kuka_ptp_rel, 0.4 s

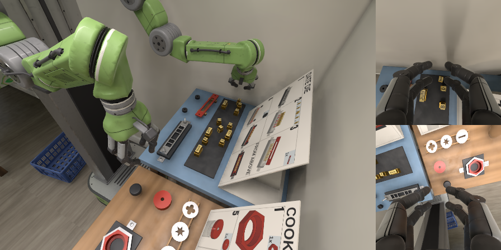R joints 3 -36 77 74 122 147 -138, 425 -210 192, 4 3 -100, -24 -97 -4, 30, tips 18 -23 147, 18 22 146, -18 22 146, -18 -23 147. L joints -2 29 -4 76 6 -128 -137, 561 334 125, -5 62 -78, 100 6 -1, 24, tips 18 20 147, 18 -20 147, -18 -20 147, -18 20 147. Torso joints 842. Base. Camera 648 -395 566, -30 62 -72, 89 45 2

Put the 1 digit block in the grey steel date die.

R: PTP_REL {A1 0.05, A2 0.35, A3 -0.16, A4 -0.28, A5 0.07, A6 -0.08, A7 0.02}
R: GRIP(29.9)
L: PTP_REL {A1 -1.73, A2 -1.67, A3 -2.81, A4 -3.19, A5 -13.61, A6 15.06, A7 -8.41}
L: GRIP(24.0)
